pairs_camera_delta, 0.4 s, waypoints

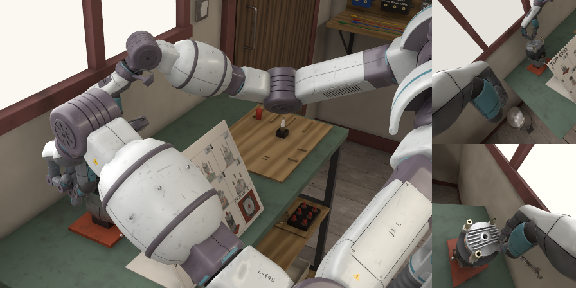R -309 -35 1534, -7 84 53, -97 8 -24, 7, tips 21 44 152, 31 68 153, 6 75 155. L -265 103 1054, -3 86 51, 67 40 -63, 0, tips 29 -55 100, 26 -61 154, 8 -55 93. Base. Camera 1038, 3 -86 -51

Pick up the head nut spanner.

R: rotation rx=+4.2 ry=+0.5 rz=-0.7 grip=-7 thumb thumb_x=+3 thumb_y=+22 thumb_z=-8 index index_x=-1 index_y=-12 index_z=-5 middle middle_x=+1 middle_y=-11 middle_z=-5 | L: position x=-1 y=+0 z=-1 rotation rx=+0.2 ry=+0.0 rz=+0.0 thumb thumb_x=+1 thumb_y=+0 thumb_z=+0 index index_x=+0 index_y=+1 index_z=+0 middle middle_x=+0 middle_y=+0 middle_z=+1 | base forward=+0 left=+0 turn_left=+0.0
